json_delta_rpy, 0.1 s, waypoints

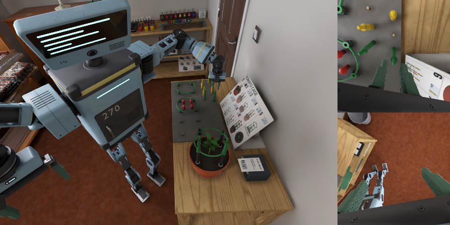R 374 -376 558, 3 0 -100, 0 -100 0, 110. L 212 685 145, 0 0 -100, 86 51 0, 26. Base. Camera 730 -242 973, -53 45 -72, 71 70 -9

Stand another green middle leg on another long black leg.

{"right": {"position": {"x": 0.3, "y": 0.0, "z": 0.0}, "rotation": {"roll": 0.0, "pitch": 0.5, "yaw": 0.0}}, "left": {"position": {"x": 1.0, "y": 0.1, "z": -9.1}, "rotation": {"roll": -0.1, "pitch": 0.1, "yaw": 0.0}}, "base": {"forward": 0.4, "left": -0.1, "turn_left": 0.0}}
